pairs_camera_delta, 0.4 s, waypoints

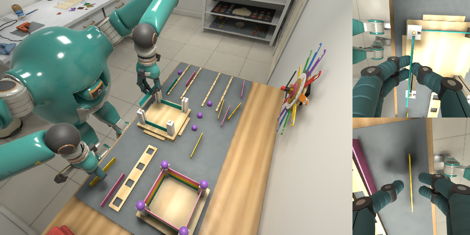R -273 185 611, -4 58 81, -85 -45 28, 22, tips 0 -20 146, 12 19 147, -12 19 147. L -104 -105 728, -4 59 81, 89 39 -24, 0, tips 0 7 145, 12 -7 147, -12 -7 146. Camera 651, -3 -61 -79

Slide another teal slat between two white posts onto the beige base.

R: position x=+0 y=+0 z=+0 rotation rx=-0.1 ry=+0.1 rz=+0.2 grip=+1 thumb thumb_x=+0 thumb_y=+0 thumb_z=+0 index index_x=+0 index_y=+1 index_z=+0 middle middle_x=+0 middle_y=+1 middle_z=+0 | L: position x=+1 y=+22 z=+24 rotation rx=+0.1 ry=-1.4 rz=-1.3 thumb thumb_x=+0 thumb_y=-15 thumb_z=-7 index index_x=+0 index_y=+13 index_z=-6 middle middle_x=+0 middle_y=+12 middle_z=-6
